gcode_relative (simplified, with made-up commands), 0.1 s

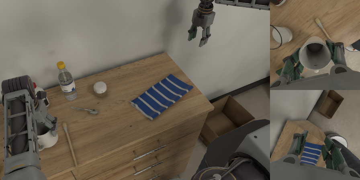R 700 -199 1057, 0 0 -100, -96 -29 0, 55. L 557 591 978, -1 0 -100, -36 -93 0, 76. Camera 2 458 1707, 61 -27 -75, -42 -91 -1

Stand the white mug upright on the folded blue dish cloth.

T2 G91 G1 X1.6 Y-18.8 Z0.2 A0.0 B0.0 C0.0 S59.8
